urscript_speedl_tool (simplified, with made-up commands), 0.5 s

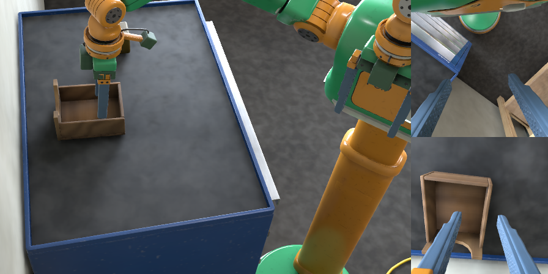R -146 801 770, -10 100 0, 20 1 -98, 50. L 308 635 605, 0 100 0, 85 0 -52, 80. Camera 892, 6 76 65, 100 -8 0

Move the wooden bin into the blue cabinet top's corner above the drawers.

right: speedl(in_tool([-0.036, 0.011, 0.098, 0.01, -0.18, 0.04]), a=5)
right: rq_move(96)
left: speedl(in_tool([0.001, 0.000, 0.000, 0.00, 0.00, 0.00]), a=5)
left: rq_move(0)
